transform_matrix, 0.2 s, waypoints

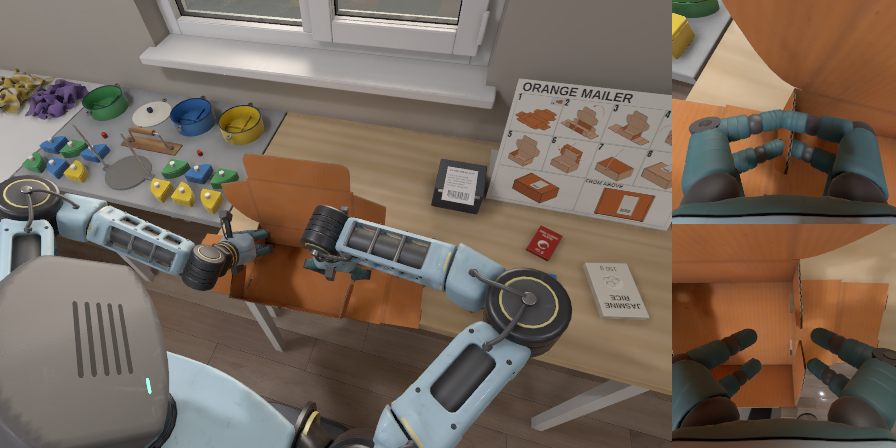R 433 -91 98, 25 2 -97, 7 -100 0, 49, tips 18 -32 116, 19 33 117, -19 33 117, -19 -33 117. L 477 143 55, 75 1 -66, 19 -96 21, 0, tips 19 4 103, 19 -5 105, -19 -6 109, -19 7 111. Base. Camera 59 -249 821, 54 23 -81, 30 -95 -7
right matrix: 0.966 0.068 0.247 0.433 0.066 -0.998 0.017 -0.091 0.248 0.000 -0.969 0.098; gripper: 0.049; thumb: 0.018 -0.032 0.116; index: 0.019 0.033 0.117; middle: -0.019 0.033 0.117; ring: -0.019 -0.033 0.117
left matrix: 0.628 0.192 0.754 0.477 0.281 -0.960 0.010 0.143 0.726 0.206 -0.656 0.055; gripper: 0.000; thumb: 0.019 0.004 0.103; index: 0.019 -0.005 0.105; middle: -0.019 -0.006 0.109; ring: -0.019 0.007 0.111
base: 0.000 0.000 0.000

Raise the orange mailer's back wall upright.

right matrix: 0.968 0.065 0.244 0.435 0.064 -0.998 0.012 -0.111 0.244 0.004 -0.970 0.076; gripper: 0.038; thumb: 0.018 -0.027 0.111; index: 0.019 0.028 0.112; middle: -0.019 0.028 0.112; ring: -0.019 -0.028 0.112
left matrix: 0.645 0.196 0.739 0.476 0.277 -0.961 0.013 0.143 0.713 0.196 -0.673 0.048; thumb: 0.019 -0.004 0.099; index: 0.019 0.009 0.094; middle: -0.019 0.009 0.093; ring: -0.019 -0.010 0.092
